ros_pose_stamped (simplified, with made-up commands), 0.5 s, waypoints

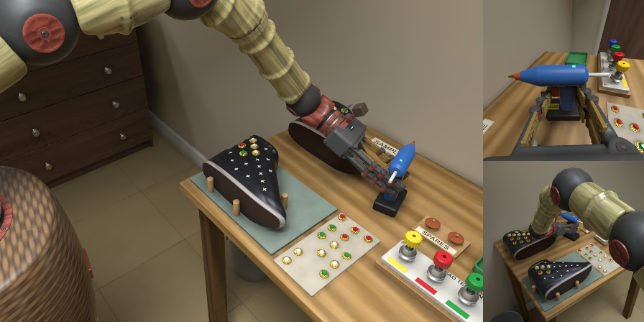R 868 -135 81, 42 -79 -46, -88 -47 0, 47. Camera 226 -577 694, 38 68 -63, 88 -48 0
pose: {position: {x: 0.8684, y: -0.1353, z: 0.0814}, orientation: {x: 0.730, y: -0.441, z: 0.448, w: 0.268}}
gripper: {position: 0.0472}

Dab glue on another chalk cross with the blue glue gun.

pose: {position: {x: 0.8659, y: -0.1337, z: 0.1009}, orientation: {x: 0.735, y: -0.435, z: 0.440, w: 0.277}}
gripper: {position: 0.0427}
